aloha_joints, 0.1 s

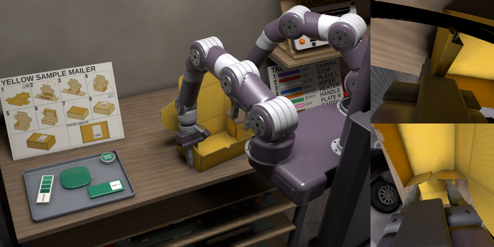R joints -19 36 48 70 1 27 -72, 439 -54 953, -1 1 -100, 100 1 -1, 66. L joints -2 75 1 89 0 31 1, 422 179 872, -27 1 -96, -2 -100 0, 13. Torso joints 868. Base. Camera -667 990 2050, 65 -46 -60, -56 -83 3
[-0.027, 1.307, 0.015, 1.546, -0.003, 0.544, 0.014, 0.14, -0.337, 0.624, 0.835, 1.224, 0.018, 0.465, -1.259, 0.71, 0.868, 0.000, 0.000, 0.000]

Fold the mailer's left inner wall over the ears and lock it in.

[-0.026, 1.343, 0.007, 1.506, 0.002, 0.600, 0.012, 0.11, -0.322, 0.577, 0.833, 1.257, -0.001, 0.484, -1.115, 0.67, 0.867, 0.000, 0.000, 0.000]
